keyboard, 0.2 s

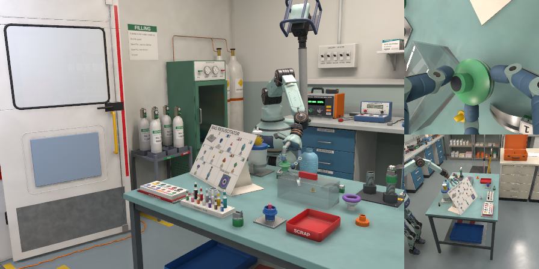R 392 448 1659, -43 71 -55, 44 70 56, 46, tips 0 -30 146, 27 16 146, -27 15 147. Base. Camera 1342, -1 18 98, 100 3 0

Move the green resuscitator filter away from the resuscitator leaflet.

> a26 f34 w4 e3 x15
